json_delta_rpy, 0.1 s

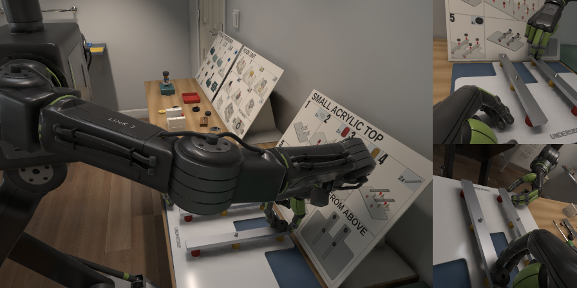R 500 -254 58, 1 3 -100, -67 74 1, 22, tips 15 28 125, 24 65 126, 6 66 126, -10 40 66, -21 39 60. L 289 -82 28, 1 -71 -70, -100 0 -1, 20, tips 15 -29 124, 24 -64 125, 6 -64 125, -10 -40 66, -21 -39 60. Base. Camera 232 -746 544, 21 86 -47, 97 -23 0

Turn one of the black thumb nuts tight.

{"right": {"rotation": {"roll": 0.1, "pitch": 0.0, "yaw": -0.5}, "grip": 0.05, "thumb": {"thumb_x": 1.5, "thumb_y": 13.1, "thumb_z": -6.1}, "index": {"index_x": -0.9, "index_y": -6.3, "index_z": -2.5}, "middle": {"middle_x": -0.5, "middle_y": -6.2, "middle_z": -2.5}, "ring": {"ring_x": 0.0, "ring_y": 0.0, "ring_z": -1.5}, "little": {"little_x": -0.1, "little_y": 0.0, "little_z": -1.5}}, "left": {"grip": 0.23}}
